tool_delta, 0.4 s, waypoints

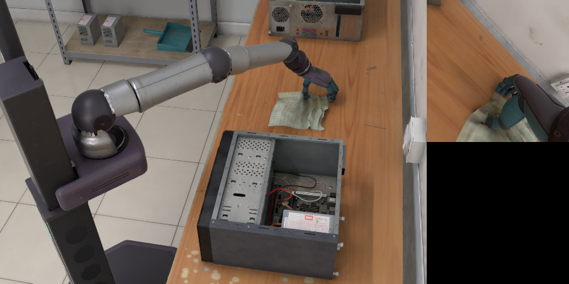R 283 1238 1501, 2 100 0, 100 -2 -1, 62, tips 15 6 124, 21 83 125, 4 83 125, -13 84 122, -28 85 110. Camera 1252, -5 69 72, 100 7 0

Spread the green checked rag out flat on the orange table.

R501505504500500500526t501484498i500510501m500511501r500510500l500509498
